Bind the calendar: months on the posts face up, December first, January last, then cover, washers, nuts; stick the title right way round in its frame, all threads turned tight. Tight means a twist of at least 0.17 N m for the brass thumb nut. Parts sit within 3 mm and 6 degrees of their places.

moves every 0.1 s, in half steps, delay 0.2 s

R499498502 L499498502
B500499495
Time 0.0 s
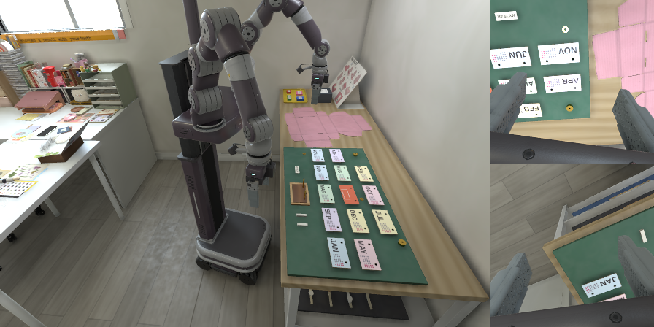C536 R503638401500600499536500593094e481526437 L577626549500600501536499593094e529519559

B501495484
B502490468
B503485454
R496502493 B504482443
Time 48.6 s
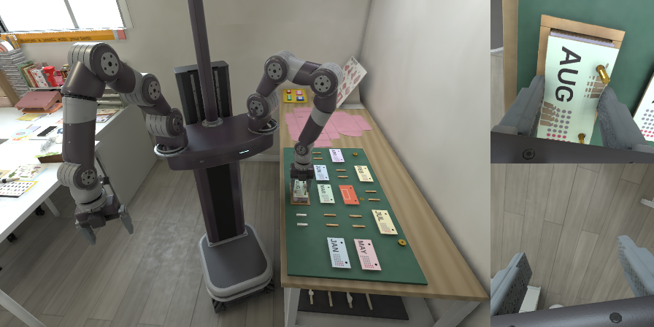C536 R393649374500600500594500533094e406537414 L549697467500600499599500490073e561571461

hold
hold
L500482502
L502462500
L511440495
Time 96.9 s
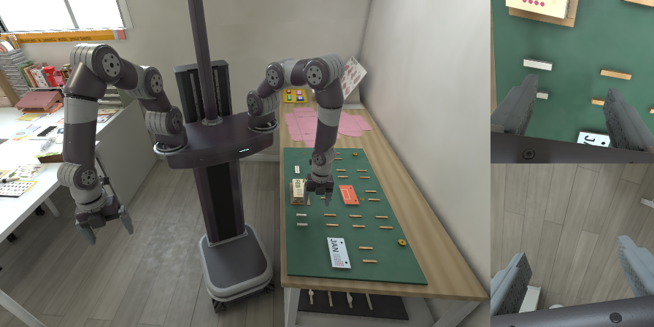C536 R393649374500600500594500533094e407538416 L560685427500600501599500489072e551559439

L528520397
L527522400
L523516411496500501500
L520514426
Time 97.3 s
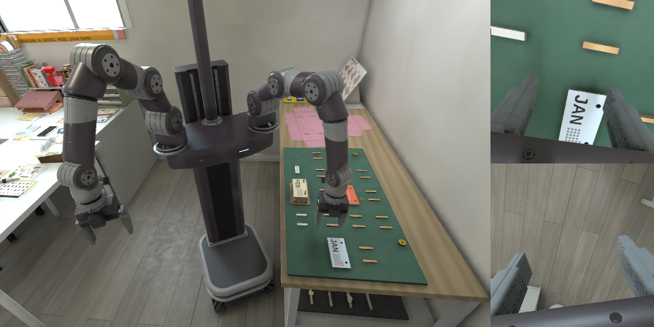C536 R393649373500600500594500533094e407538415 L566689405500600501599500489072e550569430

L515510449
L509506469
L503502487
hold
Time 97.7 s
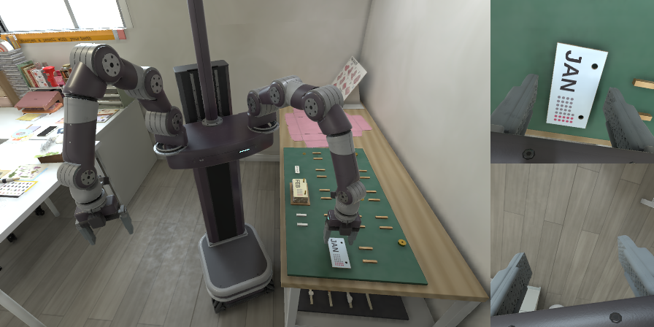C536 R393649374500600500594500533094e407538415 L569692392500600500599500490072e550576426

hold
hold
L503514497
L505532493
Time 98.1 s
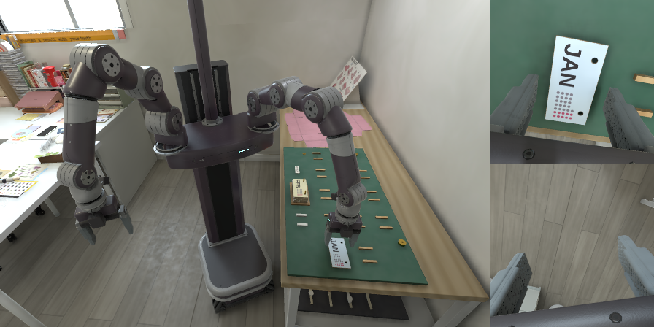C536 R392649374500600500594500533094e407538415 L569692392500600500599500490072e550576426

L503540493
L501538496500500500500
L502522500
L500506502500500500486
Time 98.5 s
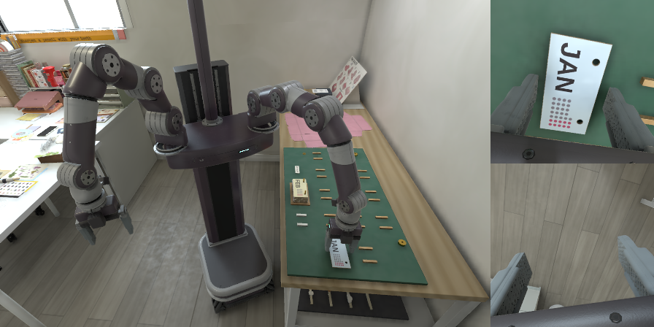C536 R393649373500600500594500533094e407538415 L570700390500600500599500490072e551584424

L500500500
hold
L500498500
hold
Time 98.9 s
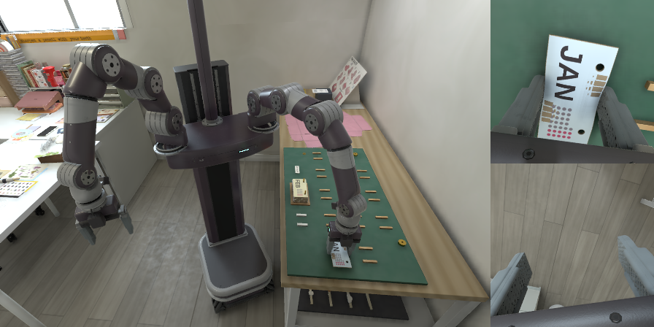C536 R392649374500600500594500533094e407538415 L570701390500600500599500490058e551586424

hold
L498494502
L499480504
L496466511
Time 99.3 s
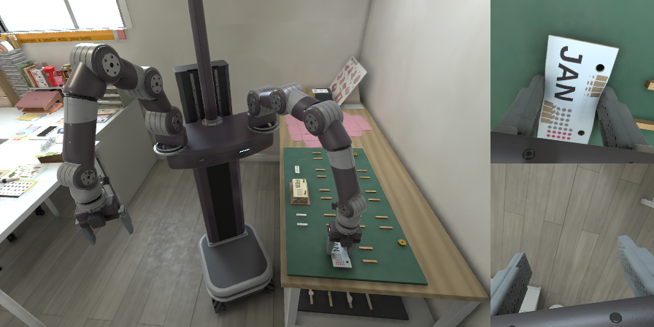C536 R393649374500600500594500533094e407538415 L570701390500600500599500490058e551585424

L489458541
L480456574
L476462594
L472470605500500500500
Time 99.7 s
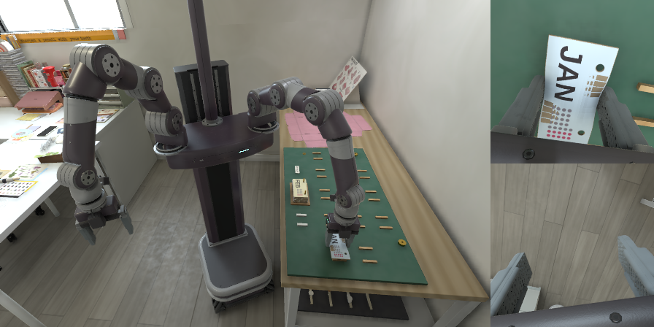C536 R392649373500600500594500533094e407538415 L568692398500600500599500490058e550574428

L471474607
L471476607
L469478609
L470480611502500500500
